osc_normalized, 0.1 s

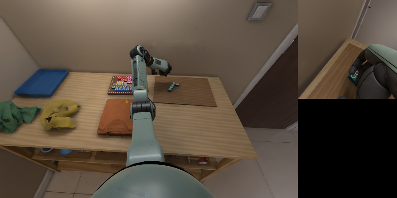R 849 -28 91, 30 -11 -95, 4 -99 13, 35, tips 21 19 136, 20 94 137, 8 53 89, -13 48 79. Base. Camera 108 6 644, 66 5 -75, 8 -100 0

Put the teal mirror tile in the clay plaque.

[-0.057, -0.115, -0.046, 0.051, 0.034, -0.158, 0.40, 0.000, 0.000, 0.000, 0.000, 0.000, 0.000, 0.000, 0.000, 0.000, 0.000, 0.000, 0.000, 0.000, 0.000, 0.000]
